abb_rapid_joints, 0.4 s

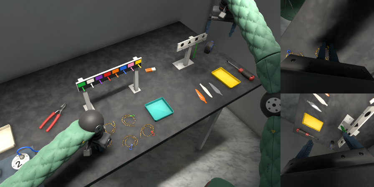R joints 136 -7 -129 31 146 -108 30, 873 77 281, 4 -2 -100, -3 100 -2, 100. L joints 61 129 -22 141 -45 101 -159, 245 477 19, 0 3 -100, 11 99 3, 11. Torso joints 176. Camera -78 190 845, 62 19 -76, 29 -96 0
T_ROB_R: MoveAbsJ [135.7,-6.6,-129.2,31.2,146.4,-108.4,29.6], vmax, fine, tool0;
T_ROB_R: g_MoveTo 100.1;
T_ROB_L: MoveAbsJ [61.1,129.1,-22.2,141.5,-45.2,100.9,-158.7], vmax, fine, tool0;
T_ROB_L: g_MoveTo 11.4;
Set_torso [176.0];

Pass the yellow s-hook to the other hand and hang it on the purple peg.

T_ROB_R: MoveAbsJ [140.5,-1.3,-120.5,47.3,128.1,-93.7,24.5], vmax, fine, tool0;
T_ROB_R: g_MoveTo 30.1;
T_ROB_L: MoveAbsJ [55.1,135.0,-15.8,137.3,-39.8,100.2,-144.4], vmax, fine, tool0;
T_ROB_L: g_MoveTo 9.1;
